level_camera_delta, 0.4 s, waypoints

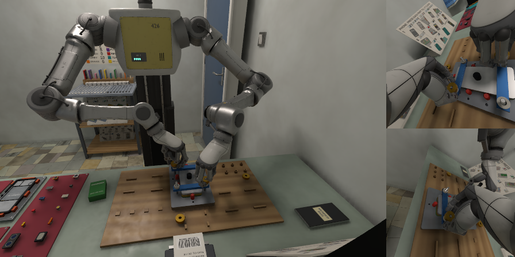R -71 464 620, -1 100 -1, 96 1 -29, 26, tips 15 29 134, 26 70 136, 7 72 135, -11 44 69. L 48 462 526, 0 100 2, 63 -1 77, 26, tips 15 -29 134, 25 -71 135, 7 -72 135, -11 -44 69. Base. Camera 544, 0 45 89, 100 -1 0

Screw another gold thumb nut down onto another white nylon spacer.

R500498498502469499495t500501500i499494500m500495500r500500503 L500500499498467499495t500499500i500503500m500504500r500500503 B500500500
